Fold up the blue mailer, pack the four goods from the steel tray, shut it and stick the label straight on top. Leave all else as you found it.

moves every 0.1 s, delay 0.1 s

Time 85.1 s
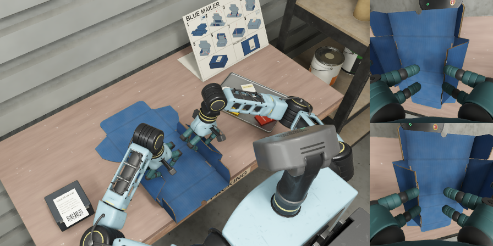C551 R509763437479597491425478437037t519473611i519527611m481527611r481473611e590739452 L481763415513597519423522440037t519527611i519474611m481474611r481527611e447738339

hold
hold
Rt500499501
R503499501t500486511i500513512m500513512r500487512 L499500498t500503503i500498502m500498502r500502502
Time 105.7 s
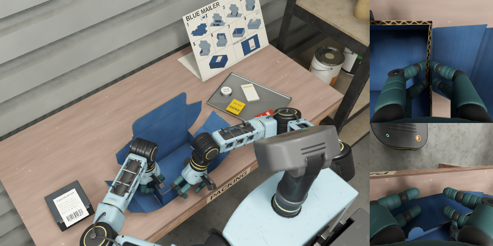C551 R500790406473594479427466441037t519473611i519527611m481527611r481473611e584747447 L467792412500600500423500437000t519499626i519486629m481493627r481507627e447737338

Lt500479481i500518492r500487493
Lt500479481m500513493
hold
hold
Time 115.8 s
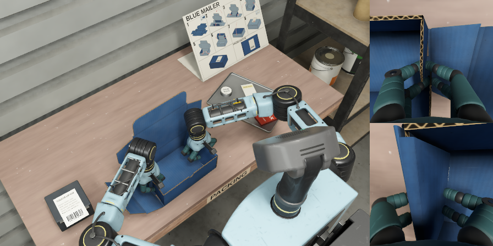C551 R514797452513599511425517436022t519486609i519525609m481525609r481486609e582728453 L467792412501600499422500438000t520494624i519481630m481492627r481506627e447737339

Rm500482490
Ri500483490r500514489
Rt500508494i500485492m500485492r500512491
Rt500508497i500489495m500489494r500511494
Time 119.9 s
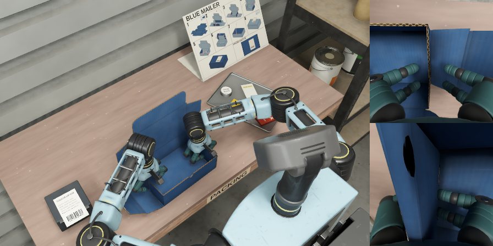C551 R515800453517598514426522437004t519494607i519515605m481515606r481494606e580729453 L466780410502600503425504434037t518528614i519474614m481474614r481526614e444733335

L469468461512493487500t500499497i500499497m500499497r500501497
L466477458514492485500t500498499i500502498m500502498r500497498
L466485459515492484500t500502499i500497500m500497499r500503499e497488424
L468491463516491484500i500498500
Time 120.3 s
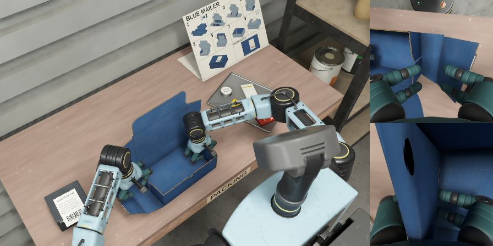C551 R515800453517598514426522437004t519494607i519515605m481515606r481494606e580729453 L457771399515597517432522430034t519526612i519475611m481475612r481525612e441731318

L470497467516491485500
L472502471516491486500
L474508474516491487500i500499500
L477515478517491487500
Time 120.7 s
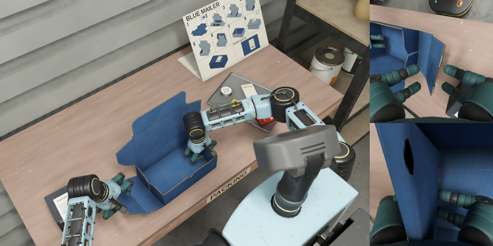C551 R515800453517598514426522437004t519494607i519515605m481515606r481494606e580729453 L447770388529588537445547431037t518527611i519474611m481473611r481527612e443726295

L481524482517490487500
L486532487517491488500
L491534491515492491500
L495530494511494494500
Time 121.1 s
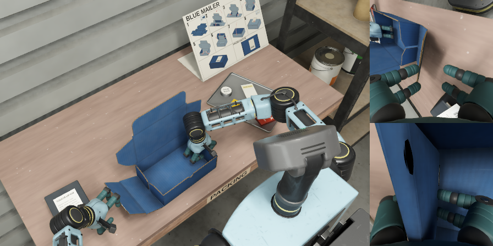C551 R515800453517598514426522437004t519494607i519515605m481515606r481494606e580729453 L440780383536572559462569438038t518527611i519473611m481473611r481527612e448721281

L498521497507496496500
hold
hold
L501500500
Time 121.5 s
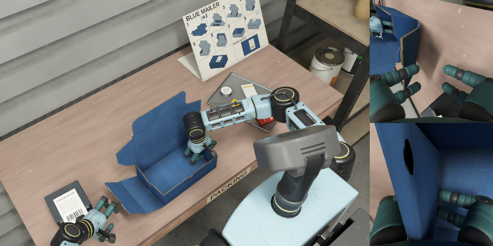C551 R515800453517598514426522437004t519494607i519515605m481515606r481494606e580729453 L439785382537567565467574442038t518527611i519473611m481473611r481527612e448722281

L501500500
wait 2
L504501503
L508502507
L514501513501500500500
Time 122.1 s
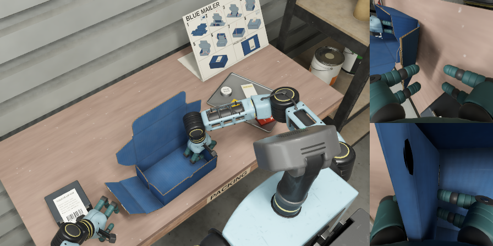C551 R515800453517598514426522437004t519494607i519515605m481515606r481494606e580729453 L440785383537567564467574442038t518527611i519473611m481473611r481527612e448722281

L519498518501501500500
L523491521502502499500
L525485522502503499500
L525483523503505498500
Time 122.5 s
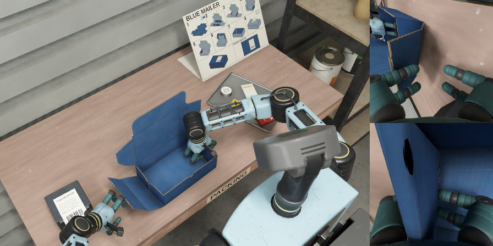C551 R515800453517597514426522437004t519494607i519515605m481515606r481494606e580729453 L446784389538566565467575443037t518527611i519473611m481473611r481527612e448725283

L524484524503507498500
L524489526504510497500
L523493528504512497500
L523497528504513497500e493520532
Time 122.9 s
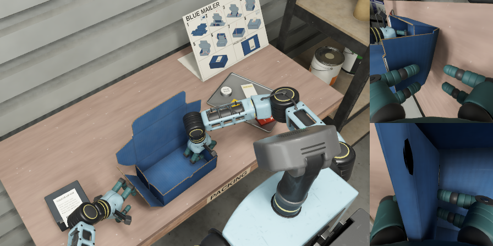C551 R515800453517597514426522437004t519494607i519515605m481515606r481494606e580729453 L454779397545562564464578449037t518527611i519473611m481473611r481527612e446728288

L522500527504513497500
L520502525503512498500
L518503522502511498500
L515504519501509499500
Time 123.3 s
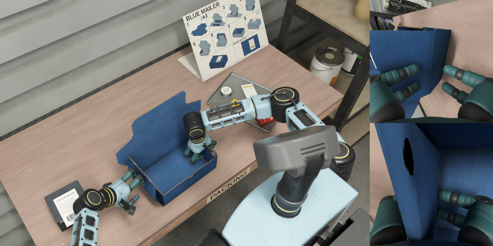C551 R515800453517597514426522437004t519494607i519514605m481515606r481494606e580729453 L461779406557558558460581458037t518527611i519474611m481473611r481527612e444735298

L513504516501507500500
L511503512500505501500
L510502510
L510502509499501502500
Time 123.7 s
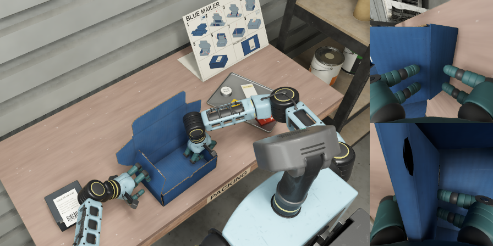C551 R515800453517597514426522437004t519494607i519514605m481515606r481494606e580729453 L465781411562558553457582462037t518527611i519473611m481473611r481527612e444739306

L510503509497500504500i500499500
L511505508493500508500
L511507508490500512500
L509508506487499516500i500498501m500498501
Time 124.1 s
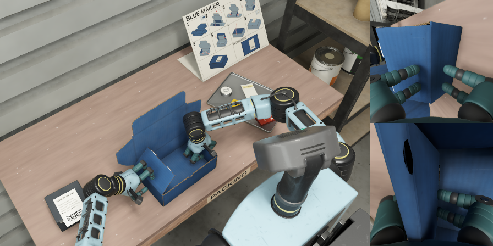C551 R515800453517597514426522437004t519494607i519514605m481515606r481494606e580729453 L468782414559563550452578459037t518527611i519474610m481475610r481527612e443740310

L507509505485499518500
L504509503484500519500m500497502e497488526
L503508501483500520500i500497502e498488529
L501508500483500520500e499487530
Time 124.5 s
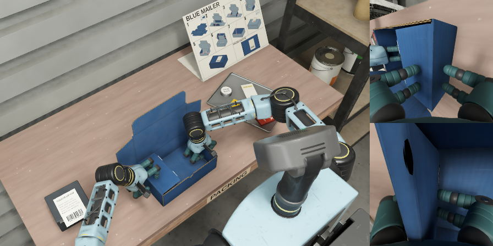C551 R515800453517597514426522437004t519494607i519514605m481515606r481494606e580729453 L469785415545581538439559447037t518527611i519474611m481473611r481527612e442737317

L500507499483499520500
L499507499483500520500
L499508498483500520500
L499511498483500520500
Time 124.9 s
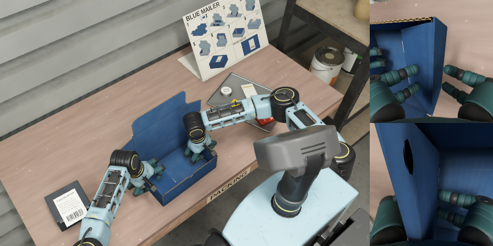C551 R515800453517597514426522437004t519494607i519514605m481515606r481494606e580729453 L469787415525594521428533438038t518527611i519473612m481473611r481527612e442733326

L499515498484500519500
L498519498484500518500
L498520497485500517500
L497520496487499516500
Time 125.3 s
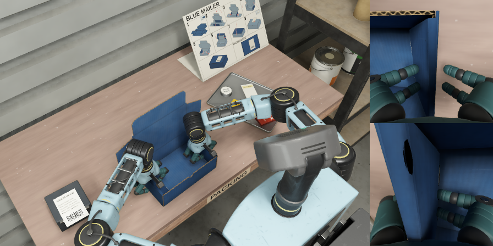C551 R515800453517598514426522437004t519494607i519514605m481515606r481494606e580729453 L468793414502600501424502435038t518527611i519473612m481473611r481527612e446731340

L496517495489500514500
L496513496492500511500i500499500
L496509496494500507500
L496509496496499504500
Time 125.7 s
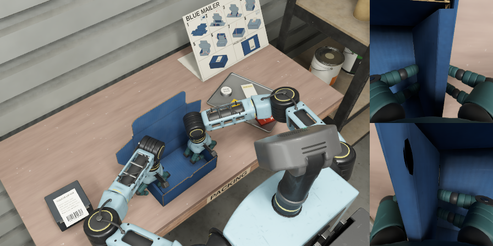C551 R515800453517598514426522437004t519494607i519515605m481515606r481494606e580729453 L467796413489599492425486436037t518527611i519473611m481474610r481527612e448731345

hold
Lm500497503
Lm500496504
Li500497502
Lm500495504
Lt500497498i500500501m500499501r500497498
Li500500501m500500501
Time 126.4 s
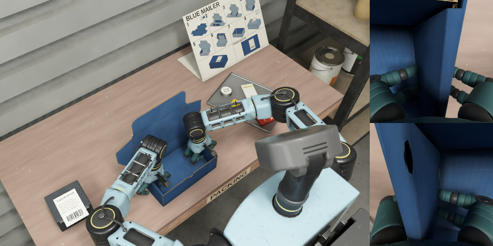C551 R515800453517598514426522437004t519494607i519515605m481515606r481494606e580729452 L467796413487599490425484436036t518527611i519474610m481474610r481527612e449731347

Lt500497498i500500501m500501500
Lt500496499i500500501m500500501r500497498
Lt500495500i500500501r500497499
Lt500495500m500499501r500496500
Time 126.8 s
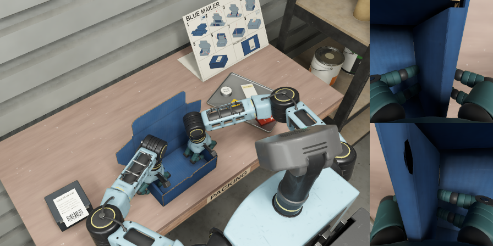C551 R515800453517598514426522437004t519494607i519515605m481515606r481494606e580729452 L467797413487599490425484436031t518523609i519475609m481475609r481524609e449731347

Lt500495500i500499501r500495500
Lt500495500r500495500
Lt500495500r500495500
Lt500495500r500495500
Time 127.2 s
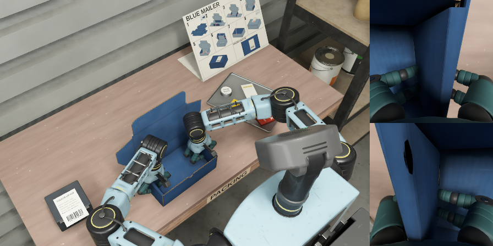C551 R515800453517598514426522437004t519494607i519515605m481515606r481494606e580729452 L467797413487599490425483436025t518516609i519475609m481476608r481519609e449731347

Lt501500500r500495500
Lt500501500r500495500
Lt500497498i500504499m500504499r500497498
Lt500492495i500511495m500511495r500491493
Lt500489492i500517490m500517490r500486488
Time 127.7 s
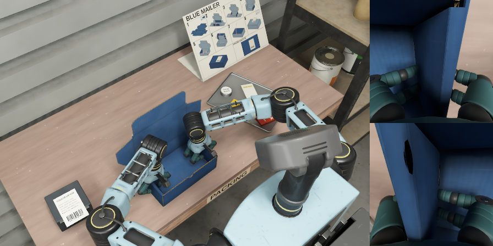C551 R515800453517598514426522437004t519494607i519515605m481515606r481494606e580729452 L467797413487599490425483436024t519515609i519475609m481476608r481515610e449731347

Lt500488491i500519489m500519489r500484487
Lt500489492r500485488
hold
Lt500491494i500516491m500516492r500487490
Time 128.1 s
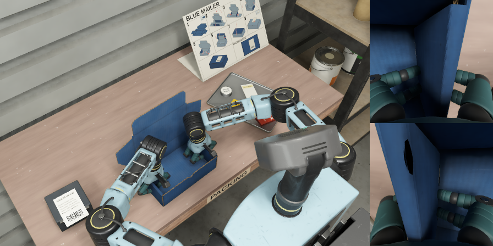C551 R515800453517598514426522437004t519494607i519515605m481515606r481494606e580729452 L467797413487599490425484436017t519512607i519478607m481478606r481512607e449732347

Lt500493495i500513493m500513494r500489492
Lt500496498i500508496m500508497r500492495
Lt500494498i500508497m500508497r500491496
Lt500493497i500509495m500510495r500490494
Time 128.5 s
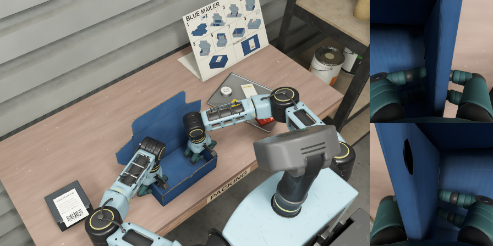C551 R515800453517597514426522437004t519494607i519515605m481515606r481494606e580729453 L466798412487598489426483435004t519507604i519487604m481486603r481507604e449732347

Lt500492496i500511494m500511494r500489493
Li500511493m500512493r500489492
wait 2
L501503499t500495497i500507496m500508496r500492495
L501504499t500497498i500504498m500505498r500495497
L500506499t500498499i500502499m500503499r500496499
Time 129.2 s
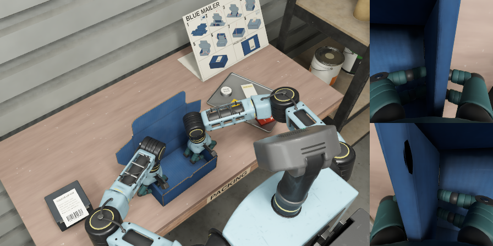C551 R515800453517597514426522437004t519494607i519515605m481515606r481494606e580729453 L466798412487599489426483435004t519506606i519487605m481487605r481506605e449732347

L500509499t500499500i500501500m500502500r500498500
L500512498m500501500r500499500
L499514498i500501500r500498499
L499516497t500499501i500500501m500501501r500499500
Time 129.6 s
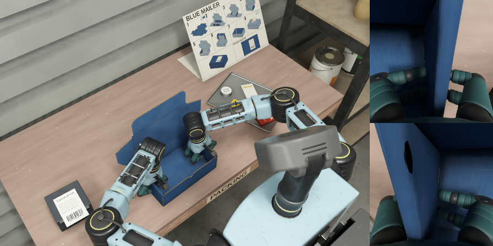C551 R515800453517597514426522437004t519494607i519515605m481515606r481494606e580729452 L466798412487599489426483435005t519507605i519486604m481486604r481507605e449732347

L498516497i500499502m500500502
L498516497499500500500t500500501m500499503r500499501
L498513497
Li500499502r500499501
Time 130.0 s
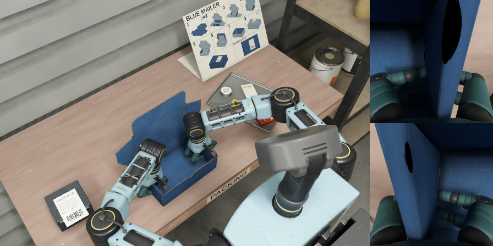C551 R515800453517598514426522437004t519494607i519515605m481515606r481494606e580729452 L466800412486599490425483436005t519507606i519486604m481486603r481507605e449733347

Lm500499503
hold
hold
hold
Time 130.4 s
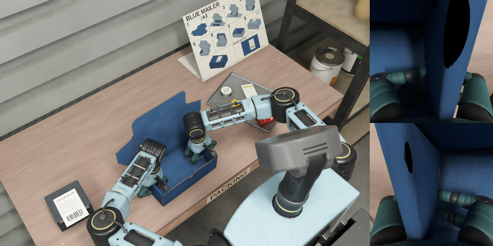C551 R515800453517598514426522437004t519494607i519515605m481515606r481494606e580729452 L466800412486598489426482436006t519508606i519485605m481485605r481508605e449733347

R499500500 L499500500500500500500r500499500
hold
hold
Lt500498500i500502501m500502500r500497500
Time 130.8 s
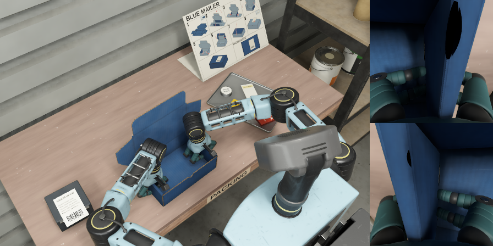C551 R515800453517597514426522437004t519494607i519515606m481515606r481494606e580729452 L466800412485598489426482436007t519508607i519485606m481485606r481508606e449733347

R500500499 L500500499500500500500i500502500r500497499
Lm500503500
Lt500497499
hold
hold
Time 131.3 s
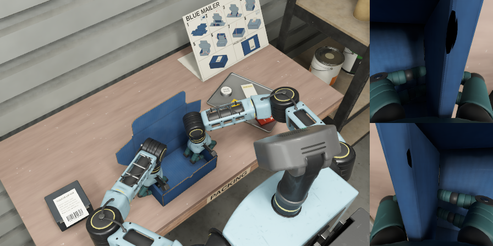C551 R515800453517598514426522437004t519494607i519515606m481515606r481494606e580729452 L466800412485598489426481436006t519507608i519485606m481485607r481507607e449733347

R500499499 L500500499500500500500
hold
Lm500503498
hold
R501500499t500504497i500496498m500496498r500505496 L500502499t500499499m500502499r500498499
R501502499t500501500i500499500m500499500r500501500 L499508498500500499500t500499500i500501500m500501500r500499500
R501503499t500498500i500502500m500502500r500498500 L499513497500500498500t500502500i500498500m500498500r500502500
Rt500496500i500504500m500504500r500496500 Lt500504500i500496500m500496500r500504500
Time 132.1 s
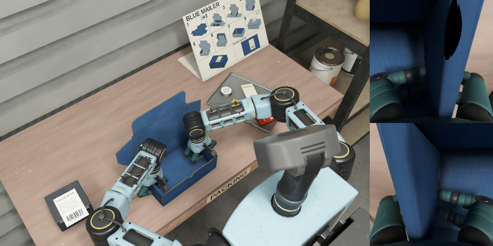C551 R515800453517598514426522437005t519494608i519515606m481516606r481494607e580729453 L466800412485598489425482436006t519507608i519485606m481485607r481507607e449733347

Rt500489500i500507501m500507501r500489500 Lt500511501i500491502m500491502r500511501
Rt500483501i500513506m500512506r500482501 Lt500518500i500489505m500488505r500518501
Ri500511506r500486502 Lt500515501i500492504m500492504r500515502
Rt500492501i500506504m500505504 Lt500508500r500508501
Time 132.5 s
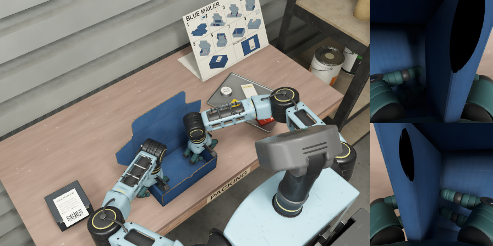C551 R515800453517597515426522437029t519478608i519524609m481523609r481479608e580729452 L466801412486598488425482436028t519523608i519479607m481479607r481522608e450733347

Rt500497501m500505503 Lt500501501i500493504m500493504r500502501
Ri500505503m500506503 Li500492505m500492504
Rm500507504r500499501 Li500490505m500491505
Ri500506504 Li500489505m500490505
Ri500507504m500508504 Li500488506m500489505
R499501500499500501500i500507504m500509504 L498507498501500497500i500488506m500488505
R499499500497499504500i500508505m500509505 L499505498503500496500i500487506m500488506
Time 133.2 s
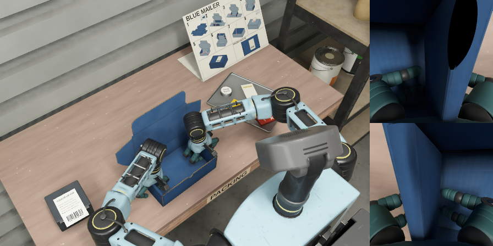C551 R516800453517598514426522437033t519475609i519524610m481524610r481476609e580729452 L466801412486598488425482436031t519525609i519478608m481478608r481524609e450733347

R499495501494499507500m500509504 L499500498505500494500i500487506m500488506
R498491501492500510500i500507504m500508504 L500495499506500492500i500487506
R498486502490500511500i500505502m500506502 L500491499507500491500
R499478501491500511500i500499498m500499498 L502482499507500491500
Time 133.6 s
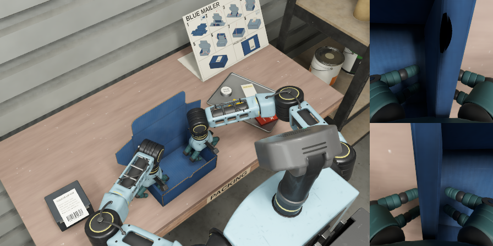C551 R515798454508599507425511435039t519475609i519530614m481530614r481475610e586729454 L466799412492599493424489435037t519525609i519471613m481471613r481524609e447733343

R501465501i500495495m500495495 L503468500506500493500i500498499m500500498
R502454500497500504500i500495495m500494495 L503454500504500495500i500505496m500504496
R501449499i500496497 L501445500i500506495m500505496
R501453499 L500446499
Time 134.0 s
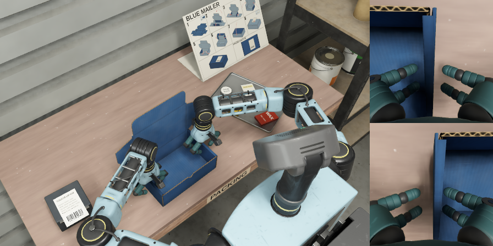C551 R515786454500600501424500435034t519475609i519526610m481526610r481475610e591725456 L467788413499600500424499435037t519525609i519472612m481473612r481524609e445729339

R500463499 L500457499
R501476499e498487501 L501471499m500501499e499486503
R501488499 L501485499
hold
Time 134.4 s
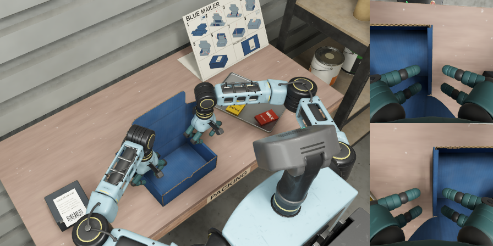C551 R514774454500600500424500435033t519475609i519525610m481525609r481475610e591721456 L466775412500600500424500435034t519525609i519475610m481475610r481524609e444725339

hold
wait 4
L502500499
hold
hold
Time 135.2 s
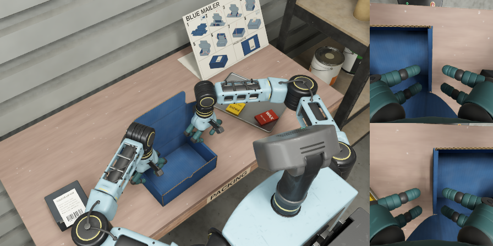C551 R515773454500600500424500435033t519475609i519525610m481525609r481475610e591720456 L466774412500600500424500435033t519525609i519475610m481475609r481524609e444724340

R501499499
L500499499
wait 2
Lt500504505i500497505m500497505r500504505
Lt500515515i500486515m500485515r500515516
